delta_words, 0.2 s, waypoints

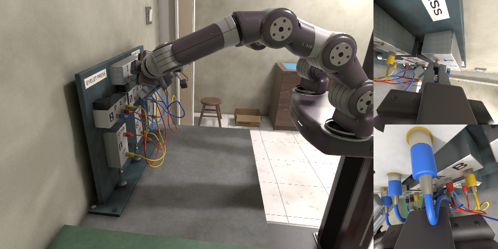R -161 290 871, -71 59 -39, 12 64 76, 13. L -168 204 817, -53 39 75, 7 -87 50, 12. Base. Camera 592, 0 42 91, 100 0 0

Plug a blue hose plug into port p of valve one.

R left 6 away 1 tipaway 0 close 12 L left 7 tipaway 0 close 12 B500500500
